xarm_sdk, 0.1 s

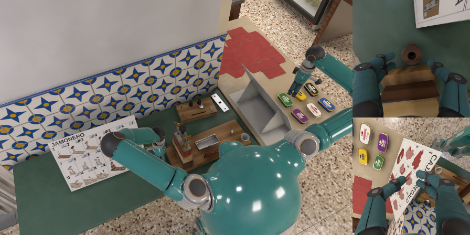R 298 -452 346, 1 1 -100, -48 88 1, 20, tips 0 -19 145, 12 18 147, -12 18 146. L 372 240 65, 0 0 -100, 98 -22 0, 68, tips 0 43 145, 12 -42 147, -12 -42 147. Base. Camera -244 409 1336, 53 -23 -82, -41 -91 -1
right.set_servo_cartesian([297.9, -452.0, 345.9, 179.5, 0.8, -151.3])
right.set_gripper_position(135)
right.move_thumb(0.0, -19.3, 145.0)
right.move_index(11.5, 18.1, 146.5)
right.move_middle(-11.5, 17.5, 146.4)
left.set_servo_cartesian([371.5, 240.0, 65.1, 179.8, -0.2, 77.4])
left.set_gripper_position(455)
left.move_thumb(0.0, 43.0, 145.4)
left.move_index(11.5, -41.7, 146.6)
left.move_middle(-11.5, -41.7, 146.6)
base.move(0.0, 0.0, 0.0)

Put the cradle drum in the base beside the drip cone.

right.set_servo_cartesian([298.2, -451.8, 345.9, 179.5, 0.8, -151.2])
right.set_gripper_position(136)
right.move_thumb(0.0, -19.4, 145.0)
right.move_index(11.5, 18.3, 146.7)
right.move_middle(-11.5, 17.6, 146.3)
left.set_servo_cartesian([373.8, 240.2, 39.1, 179.6, -0.2, 77.4])
left.set_gripper_position(456)
left.move_thumb(0.0, 42.4, 145.4)
left.move_index(11.5, -42.0, 146.6)
left.move_middle(-11.5, -41.5, 146.6)
